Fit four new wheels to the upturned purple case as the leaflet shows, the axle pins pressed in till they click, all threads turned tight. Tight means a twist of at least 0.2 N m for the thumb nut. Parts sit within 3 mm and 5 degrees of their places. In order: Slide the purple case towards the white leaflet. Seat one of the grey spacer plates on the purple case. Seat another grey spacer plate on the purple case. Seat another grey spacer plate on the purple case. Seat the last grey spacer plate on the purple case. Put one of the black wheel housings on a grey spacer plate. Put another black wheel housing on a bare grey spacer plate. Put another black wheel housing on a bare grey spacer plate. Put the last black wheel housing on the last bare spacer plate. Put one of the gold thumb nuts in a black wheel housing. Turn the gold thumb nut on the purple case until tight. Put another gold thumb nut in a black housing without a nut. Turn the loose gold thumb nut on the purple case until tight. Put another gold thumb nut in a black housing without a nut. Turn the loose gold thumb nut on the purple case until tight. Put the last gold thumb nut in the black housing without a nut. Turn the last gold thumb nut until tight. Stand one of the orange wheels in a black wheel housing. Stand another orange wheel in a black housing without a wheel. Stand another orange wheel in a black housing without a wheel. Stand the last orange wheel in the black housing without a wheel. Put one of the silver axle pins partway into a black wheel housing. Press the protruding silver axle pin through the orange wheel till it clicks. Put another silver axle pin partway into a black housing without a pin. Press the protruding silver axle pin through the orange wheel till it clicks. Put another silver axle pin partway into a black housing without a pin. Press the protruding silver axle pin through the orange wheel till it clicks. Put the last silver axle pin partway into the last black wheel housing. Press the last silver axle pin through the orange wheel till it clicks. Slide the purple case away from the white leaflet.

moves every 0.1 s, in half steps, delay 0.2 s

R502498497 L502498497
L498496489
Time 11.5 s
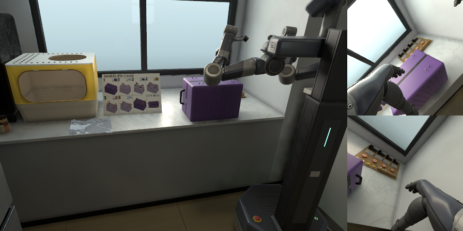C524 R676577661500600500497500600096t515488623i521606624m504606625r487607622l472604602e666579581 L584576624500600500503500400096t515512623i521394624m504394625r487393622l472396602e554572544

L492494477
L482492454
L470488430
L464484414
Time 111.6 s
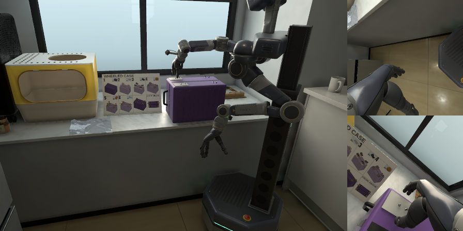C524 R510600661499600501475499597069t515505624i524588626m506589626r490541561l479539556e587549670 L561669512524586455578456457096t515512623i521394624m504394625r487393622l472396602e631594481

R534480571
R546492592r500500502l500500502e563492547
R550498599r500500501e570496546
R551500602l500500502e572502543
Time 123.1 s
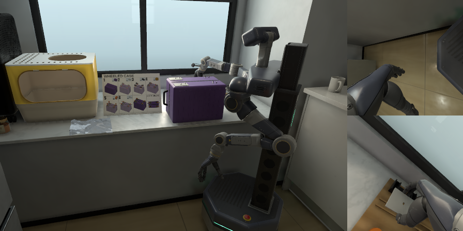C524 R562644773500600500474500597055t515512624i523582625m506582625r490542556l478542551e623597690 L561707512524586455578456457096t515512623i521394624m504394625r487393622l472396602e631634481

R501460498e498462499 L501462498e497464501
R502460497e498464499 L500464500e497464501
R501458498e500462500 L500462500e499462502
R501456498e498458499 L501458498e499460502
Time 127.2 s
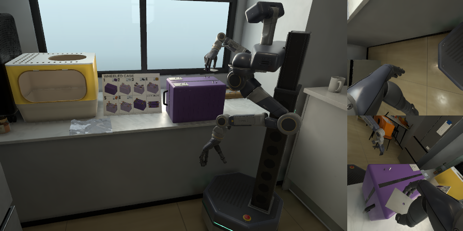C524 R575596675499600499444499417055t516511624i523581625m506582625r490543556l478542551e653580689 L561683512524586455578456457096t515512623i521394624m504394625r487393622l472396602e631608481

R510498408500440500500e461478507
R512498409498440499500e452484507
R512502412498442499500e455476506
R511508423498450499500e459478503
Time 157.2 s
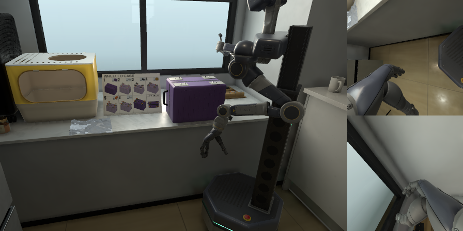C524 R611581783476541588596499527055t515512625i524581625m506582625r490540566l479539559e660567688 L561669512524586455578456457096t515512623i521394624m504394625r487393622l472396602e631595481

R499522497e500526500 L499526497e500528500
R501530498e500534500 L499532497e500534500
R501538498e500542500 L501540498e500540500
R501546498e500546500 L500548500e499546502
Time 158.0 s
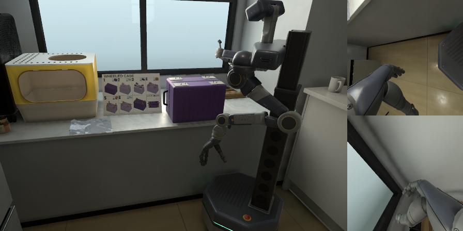C524 R611596783475541588596500527055t515512625i524581625m506582625r490540566l479539559e660583687 L561685512524586455578456457096t515512623i521394624m504394625r487393622l472396602e631610481

R501542498e500544500 L501544498e500544500
R501542498e500544500 L501544498e500544500
R499540497e500544500 L501544498e500544500
R499540497e500544500 L501544498e500544500
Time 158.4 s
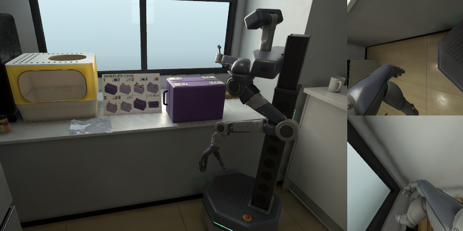C524 R611606783476541588596499527055t515512625i524581625m506582625r490540566l479539559e660592687 L561695512524586455578456457096t515512623i521394624m504394625r487393622l472396602e631620481

R499542497e500544500 L501544498e500544500
R502542497e500546500 L498546499e500544500
R502538497e500542500 L498542499e499542502
R501536498e500538500 L501538498e500538500
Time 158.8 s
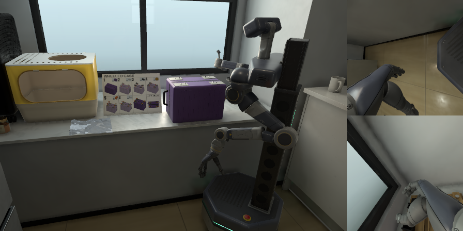C524 R611616783475541588596499527055t515512625i524581625m506582625r490540566l479539559e660602687 L561705512524586455578456457096t515512623i521394624m504394625r487393622l472396602e631630482

R499536497e499538502 L501536498e501538498
R499538497e500540500 L501540498e500542500
R501538498e500542500 L501542498e500544500
R501542498e500546500 L501546498e500544500
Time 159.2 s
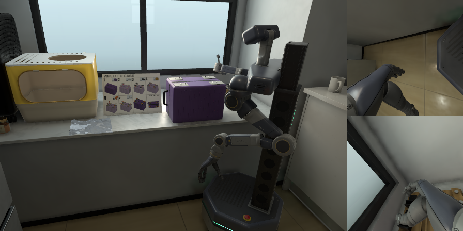C524 R611625783475541588596499527055t515512625i524581625m506582625r490540566l479539559e660611687 L561713512524586455578456457096t515512623i521394624m504394625r487393622l472396602e631639481

R502540497e500544500 L498544499e500544500
R500540496e500542500 L498542499e500542500
R501536498e500540500 L501540498e500540500
R501538498e499540502 L501540498e500540500
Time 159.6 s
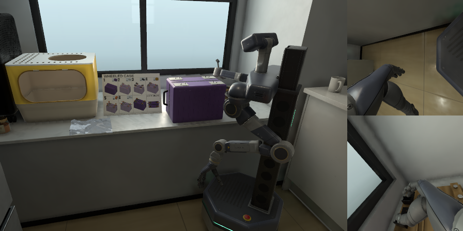C524 R611634783476541588596499527055t515512625i524581625m506582625r490540566l479539559e660620687 L561723512524586455578456457096t515512623i521394624m504394625r487393622l472396602e631648482

R499538497e500540500 L501540498e500540500
R499540497e500542500 L501542498e500542500
R501536498e500540500 L501540498e500542500
R501530498e500536500 L500532500e501540498
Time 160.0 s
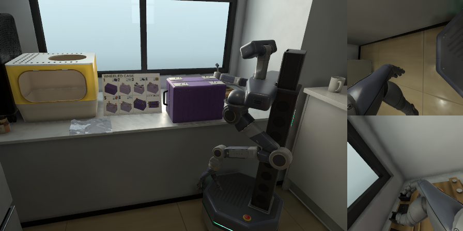C524 R611643783475541588596499527055t515512625i524581625m506582625r490540566l479539559e660629687 L561732512524586455578456457096t515512623i521394624m504394625r487393622l472396602e631657481

R501520498e500528500 L498524499e501532498
R499512497 L499514497e500518500
L501506498
hold
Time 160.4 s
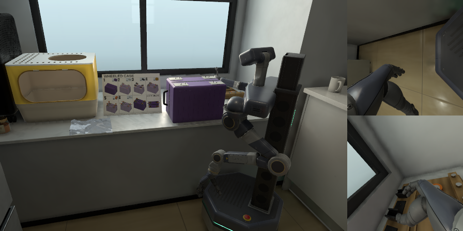C524 R611649783476541588596499527055t515512625i524581625m506582625r490540566l479539559e660635688 L561738512524586455578456457096t515512623i521394624m504394625r487393622l472396602e631664481

hold
hold
hold
R500500504
R496504514
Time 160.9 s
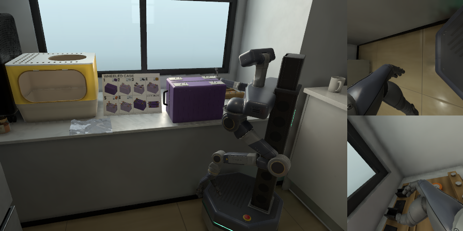C524 R611650783475541588596499527055t515512625i524581625m506582625r490540566l479539559e660635688 L561738512524586455578456457096t515512623i521394624m504394625r487393622l472396602e631664481

R488510528
R484514539502500501500
R481518547
R482518550
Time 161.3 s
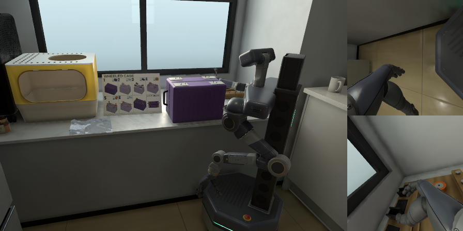C524 R609652789475541588596500527055t515512625i524581625m506582625r490540566l479539559e654636689 L561738512524586455578456457096t515512623i521394624m504394625r487393622l472396602e631664481

R482516545
R484514539502502501500
R489510526
R495504513
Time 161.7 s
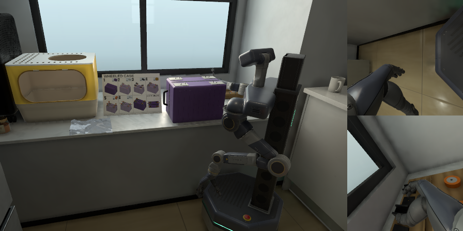C524 R605656800476541588596500527055t515512625i524581625m506582625r490540566l479539559e642637690 L561738512524586455578456457096t515512623i521394624m504394625r487393622l472396602e631664481

R500498504
hold
hold
R501498498
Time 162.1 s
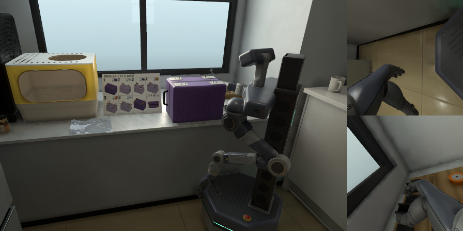C524 R604657802476540588596500526055t515512625i524581625m506582625r490540566l479539559e639637690 L561738512524586455578456457096t515512623i521394624m504394625r487393622l472396602e631664481

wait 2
R500506500
R498514503
R498524508
R497528510
R497528510499500502500
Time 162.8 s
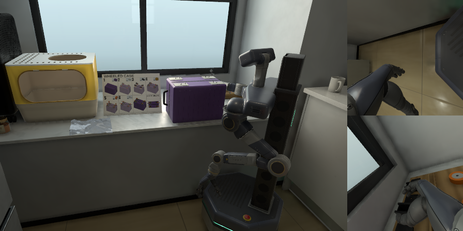C524 R604659803476540588597500526055t515512625i524581625m506582625r490540566l479539559e637639690 L561738512524586455578456457096t515512623i521394624m504394625r487393622l472396602e631664481

R498524508
R499516506500500500500
R498510503
hold
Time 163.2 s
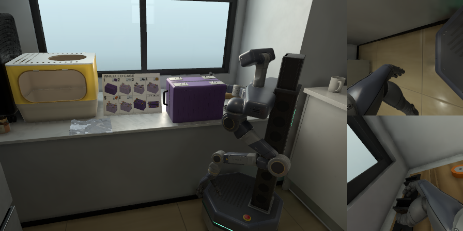C524 R603665805476541588596500526055t515512625i524581625m506582625r490540566l479539559e632640690 L561738512524586455578456457096t515512623i521394624m504394625r487393622l472396602e631664481

hold
hold
hold
Rl499499501
hold
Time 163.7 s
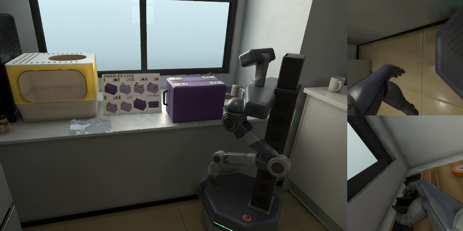C524 R603666806476541588596500526055t515512625i524581625m506582625r490540566l479539560e631640690 L561739512524586455578456457096t515512623i521394624m504394625r487393622l472396602e631664481

hold
R502502501t500505500i500495500m500495500
Rl500501500
Rt500505500i500495500m500495500
Rt500504500i500495500m500495500
Rt500504500i500495500m500495500
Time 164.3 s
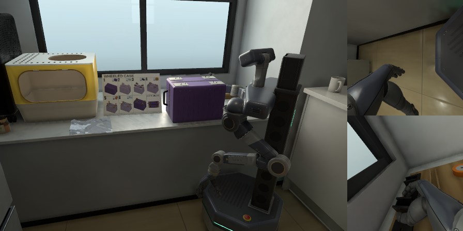C524 R603666806476541588596500526045t515516625i524577625m506577625r490540566l479539560e630640690 L561738512524586455578456457096t515512623i521394624m504394625r487393622l472396602e631664481

R500502500t500504500i500495500m500495500
Rt500505500i500495500m500495500
Rt500505500i500495500m500495500
Rt500505500i500495500m500495500
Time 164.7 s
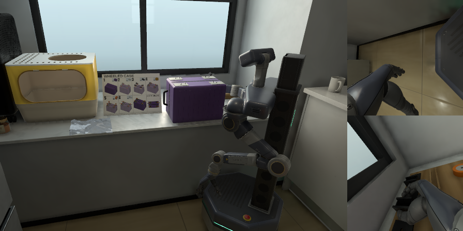C524 R603666806476541588597500526034t515521625i524570625m506570625r490540566l479539560e630640690 L561738512524586455578456457096t515512623i521394624m504394625r487393622l472396602e631664481

Rt500501500i500499500m500499500
Rt501512497i499495498m500496498r500500499l500500499
R501500498t502523493i499490497m500491496r500500497l500500497
R501494498t503530490i498486496m500487495
R501486498t503527491r500500497l500500497
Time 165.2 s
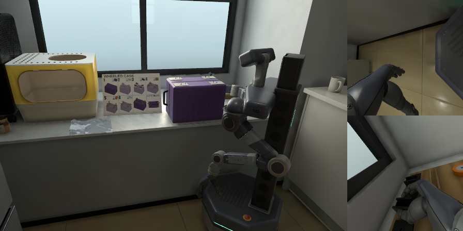C524 R603666806476541588596500526029t515524624i524568625m506568625r490540565l479539558e630640690 L561738512524586455578456457096t515512623i521394624m504394625r487393622l472396602e631664481

R501474498t503527491i498485496m499486495r500500497e507484504
R501462498t502519495i499488497m499489497r500500497l501501498
R501462498m499490497r500500497l501501498
R501468498i499489497r500500497l500501498
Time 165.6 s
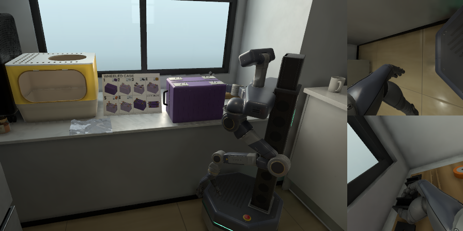C524 R603662806476541588596500526028t515525624i524568625m506568625r490540561l479540555e632638690 L561738512524586455578456457096t515512623i521394624m504394625r487393622l472396602e631664481

R502482497m500490496l500500498
Rt502522493i498488496m500489495r500501498l500500498
R499496497t502525492i498486496m500488495l500501498
Rt503528491i498485496m500487495r499501499
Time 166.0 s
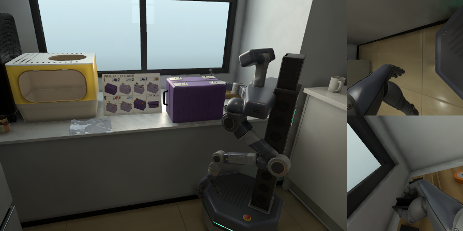C524 R603658806476541588596500526028t515525624i524568625m506567625r491540558l479540553e632636690 L561738512524586455578456457096t515512623i521394624m504394625r487393622l472396602e631664481

Rr499501499
R501496498
R501488498r500501499
R500470496500498500500
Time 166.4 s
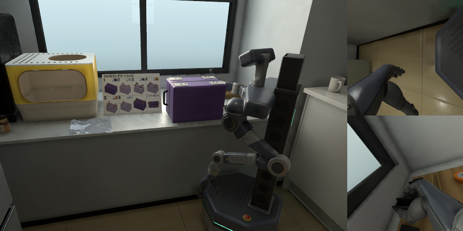C524 R603658806476541588596500526028t515525624i524567625m506567625r490541557l478541551e632636690 L561738512524586455578456457096t515512623i521394624m504394625r487393622l472396602e631664481

R500444488500496500500
R500418481500492500500
R499400469502484501500e566460502
R497396459502478501500e578460497
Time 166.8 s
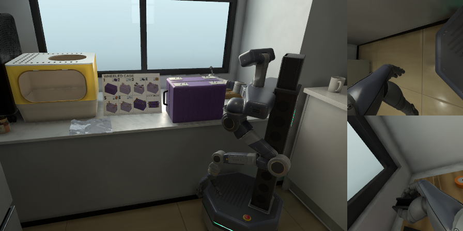C524 R602647804473541587596500529028t515525624i524567625m506567625r490542556l478541551e638632691 L561738512524586455578456457096t515512623i521394624m504394625r487393622l472396602e631664481

R495400446500472500500e582462491
R492406435500464500500
R491412425501458498500
R491418418501454498500e590480470
